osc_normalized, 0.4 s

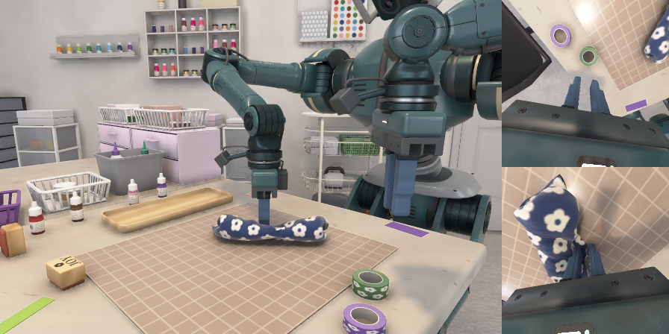R 436 -85 17, 0 1 -100, -71 -71 -1, 14. L 457 182 131, 1 -1 -100, -71 -70 0, 18. Base. Camera 889 360 271, -67 -71 -21, -73 68 -1

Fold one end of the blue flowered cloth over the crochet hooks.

[0.034, 0.028, 0.000, 0.004, 0.007, -0.001, 0.96, 0.000, 0.000, 0.000, 0.000, 0.000, 0.000, 0.67, 0.000, 0.000, 0.000]
